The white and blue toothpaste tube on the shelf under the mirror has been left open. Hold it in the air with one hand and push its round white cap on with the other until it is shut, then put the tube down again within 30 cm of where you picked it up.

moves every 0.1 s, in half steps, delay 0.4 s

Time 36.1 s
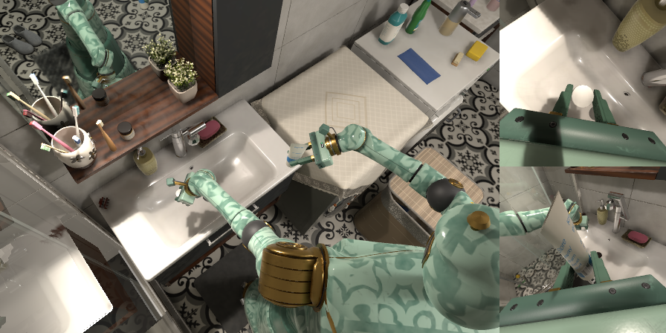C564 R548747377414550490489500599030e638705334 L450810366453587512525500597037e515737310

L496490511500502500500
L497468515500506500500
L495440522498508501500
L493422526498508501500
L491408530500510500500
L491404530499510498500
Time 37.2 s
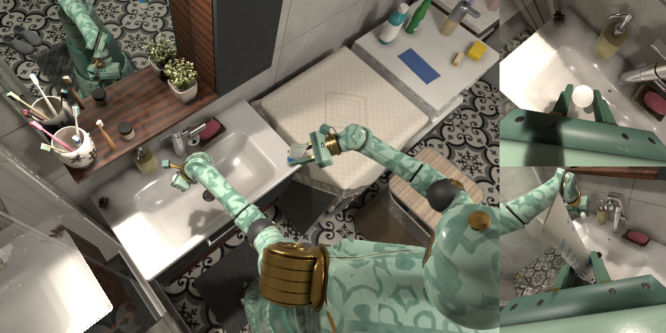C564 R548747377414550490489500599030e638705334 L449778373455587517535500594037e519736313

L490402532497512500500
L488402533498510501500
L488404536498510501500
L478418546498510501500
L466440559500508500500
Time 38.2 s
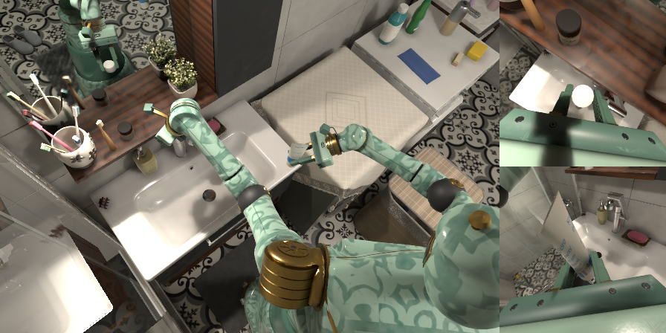C564 R548747377414550490489500599030e638705334 L442734391458588523549500587037e508719334

L476522530
L485524517
L489526509
L492526509
L492524509
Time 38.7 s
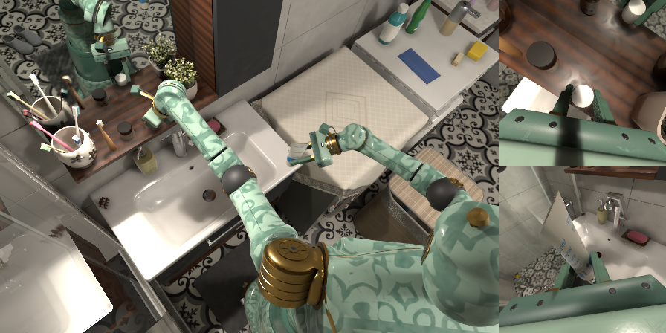C564 R548747377414550490489500599030e638705334 L434737402458587524550500587037e499709339

hold
L493512511
hold
hold
hold
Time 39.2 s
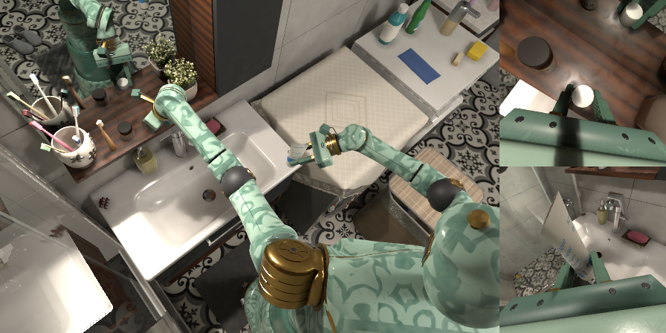C564 R548747377414550490489500599030e638705334 L433740401458587524550500587037e499710338

hold
L491506508
L491504508
hold
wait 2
L492508509
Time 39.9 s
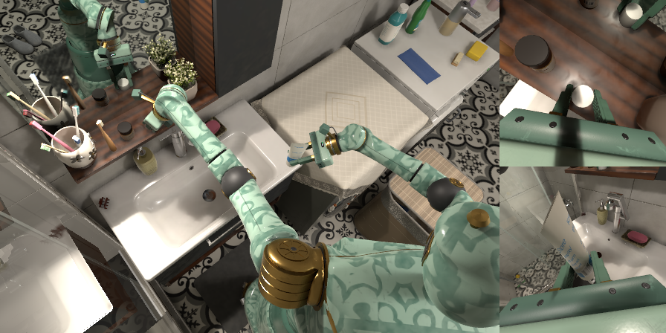C564 R548747377414550490489500599030e638705334 L433740401458587524550500587037e499710338

L492510509498500501526
hold
hold
L492508509
hold
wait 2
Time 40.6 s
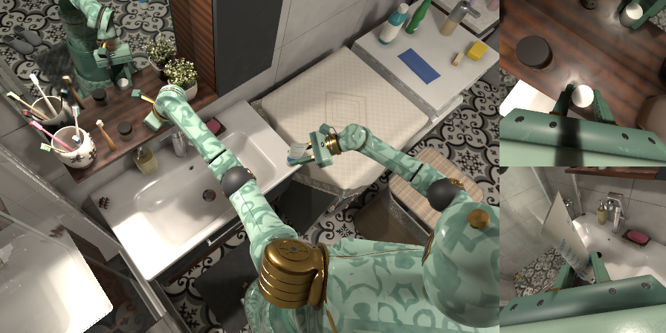C564 R548747377414550490489500599030e638705334 L433740401457587524550500587037e499711338

hold
L494504508
L501490504
L508470501
L515452496
L518446493498502501500
L516452495495508504500e543518499
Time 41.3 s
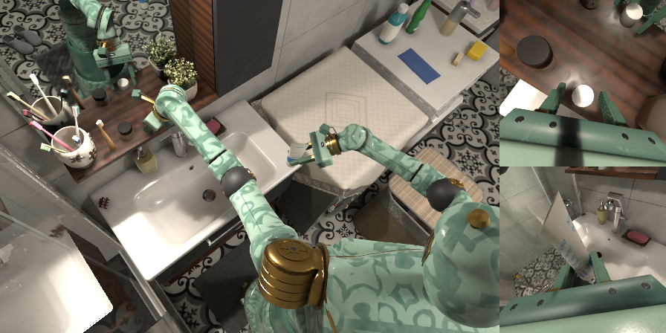C564 R548747377414550490489500599030e638705334 L434738401457587524550500587063e500711338

L512466496492516509500
L504486499490522516500
L501502502487528519500
L497506503486530521500
L497508503486530521500
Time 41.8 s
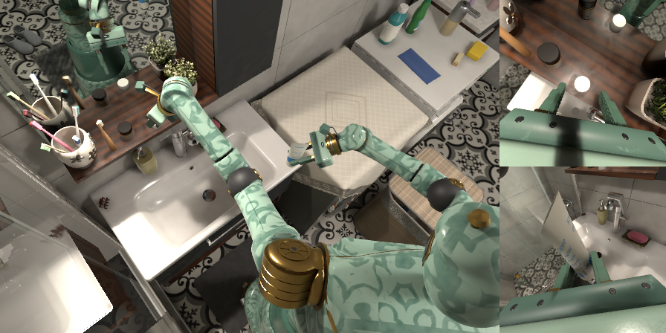C564 R548747377414550490489500599030e638705334 L440726398456586525554504584063e504712338

R496506508 L500508503488530520500
L500508503488532520500
L500508503488532520500
L497506503486530521500
R495506509 L497508503488530523500
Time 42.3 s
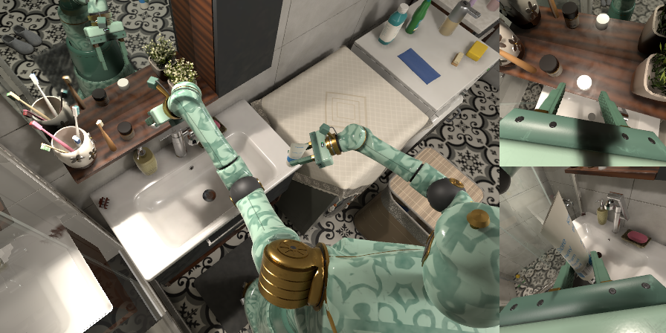C564 R548747377414550490489500599030e638705334 L441725396448580529572523566063e506718334

L498508504489530522500
L500508503486528521500
L500506503485528523500
L500508503483526524500
L498508501483524527500
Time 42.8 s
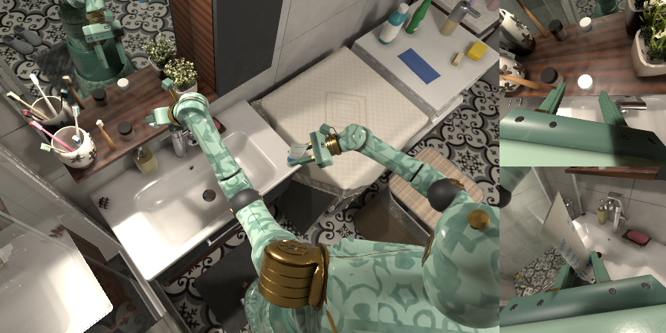C564 R548747377414550490489500599030e638705334 L442725395442572537581545538063e506725327

L498508501483524527500e510526461
L500506503482524525500
L498506501483524524500
L498508501483524524500
L500508503483524527500
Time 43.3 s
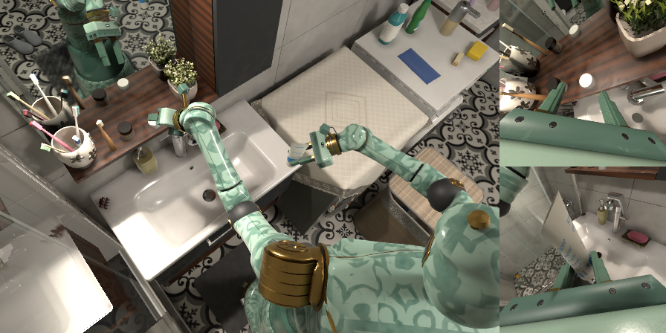C564 R549747377414550490489500599030e638705334 L443725394435565540575565514063e504730320

L500508503483524527500
L501506502483524527500
L500506503482524525500
L500508503482524525500
L500508503482522528500
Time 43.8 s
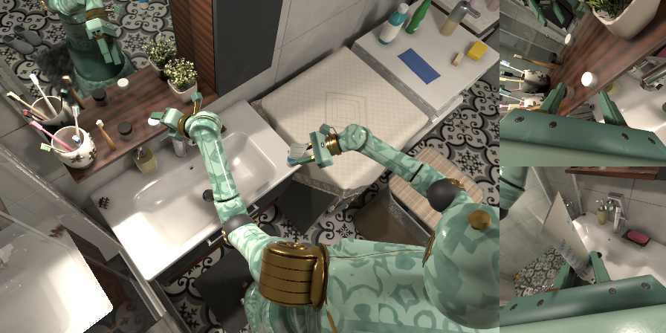C564 R549747377414550490489500599030e638705334 L444725393430555546556582486063e501733312

L501506502480518529500
L500506500480516529500
L500508500480516529500
L500508500480516529500
L501506502480516529500
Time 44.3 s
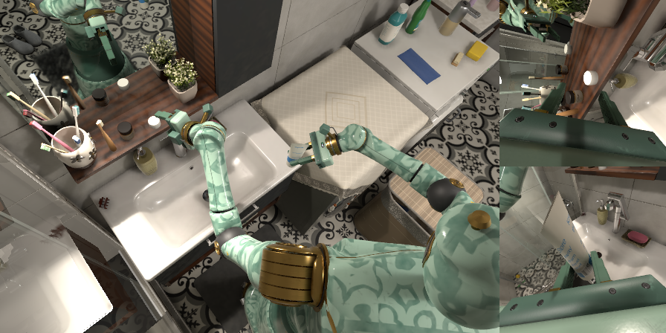C564 R548747377414550490489500599030e638705334 L445725392428547550533588465063e496735304

L500506503480516529500
L501508502480516529500
L501508502480516529500
L501506502480516529500
L501506502478516531500
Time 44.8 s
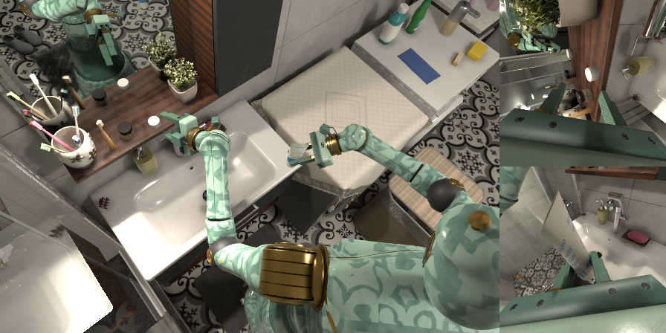C564 R548747377414550490489500599030e638705334 L446725390424536554501584445063e491736297

L501506502478514531500
L501508502478512531500
L501506502478510531500
L501508502478508531500
L501506502480506532500
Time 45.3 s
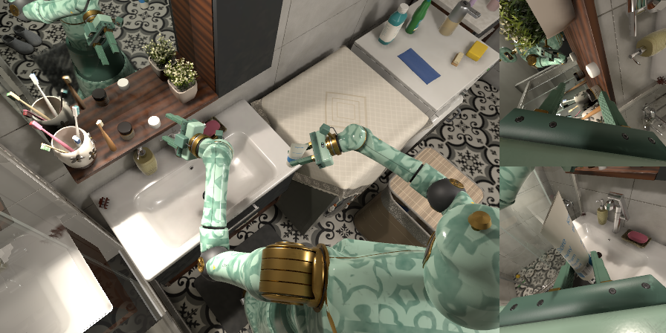C564 R548747377414550490489500599030e638705334 L448725389423526558474570434063e485735291

L503508500480506532500
L503506500477508532500
L501506502477508532500
L503508500480508532500
L503508500480506532500
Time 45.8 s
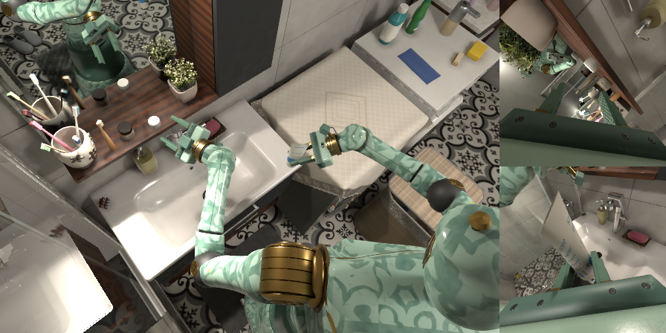C564 R548747377414550490489500599030e638705334 L449725388421516559453546425063e482733287

L504506502480506532500
L501510504478506531500
L490532516483506524500
L476556527488506517500
L473560530
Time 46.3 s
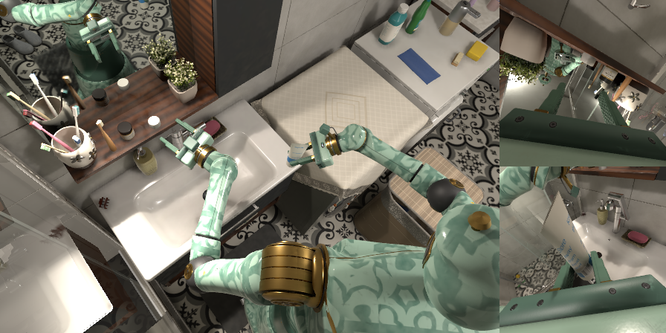C564 R548747377414550490489500599030e638705334 L451725387421503562439512422063e478731284

L477550526497502503500
L488532517
hold
hold
L497506505
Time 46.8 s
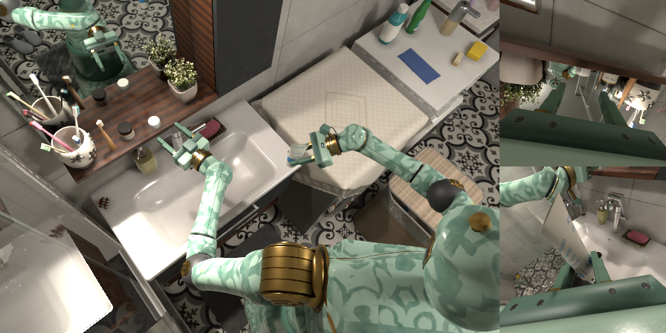C564 R548747377414550490489500599030e638705334 L446735391423500564436500423063e477730286

hold
hold
hold
hold
hold
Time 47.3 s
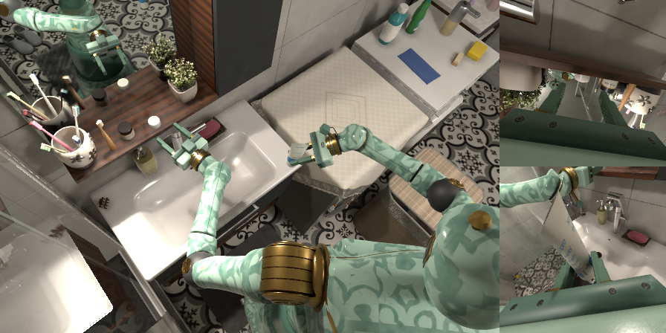C564 R548747377414550490489499599030e638705334 L445735391423500564436500423063e477730287

hold
L499510508
L499512508
L499510508
hold
hold
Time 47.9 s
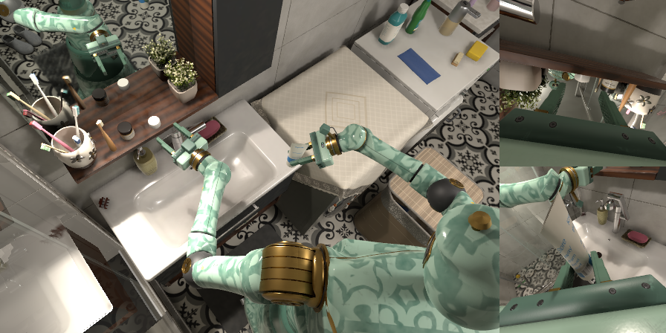C564 R548747377414550490489500599030e638705334 L446735391423500564436500423063e477730287

L498508510
L485512520
L473516530
R494508512 L463516540
L463518543
L465516539
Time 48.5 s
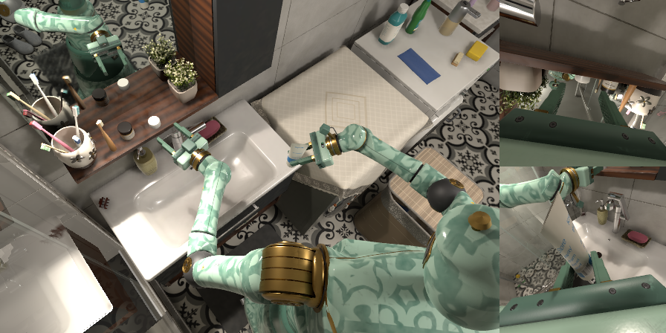C564 R549747377414550490489500599030e638705334 L445736392423500564436500423063e477730288

L471514531
L477512526
L482510520
L487510516
hold
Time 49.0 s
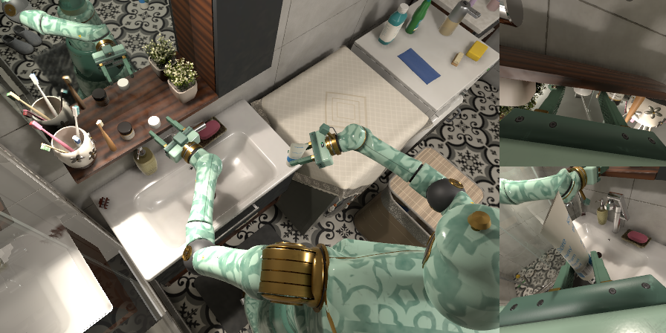C564 R548747377414550490489500599030e638705334 L436738400423500563437500423063e477728296

hold
L496510511498502501492
L496510511
L494510512500500500492
hold
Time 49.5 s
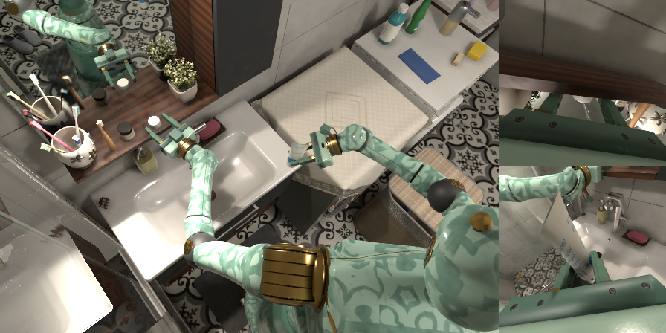C564 R548747377414550490489500599030e638705334 L434738401423500563437500423062e477727299

L496510514500500500492
hold
L494510515501502502492
hold
L494510515500502500492
